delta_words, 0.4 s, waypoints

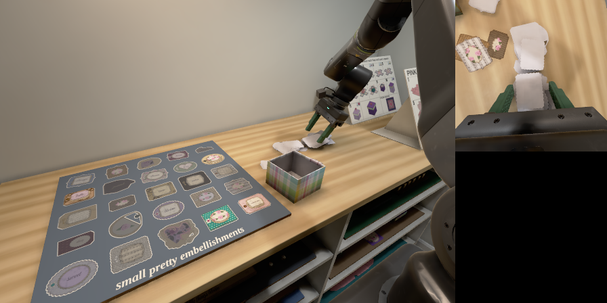R 323 350 750, -38 92 9, -29 -22 93, 67. Base. Camera 403, -1 49 87, 100 1 0

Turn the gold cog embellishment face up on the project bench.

R left 1 down 18 near 1 tipaway 0
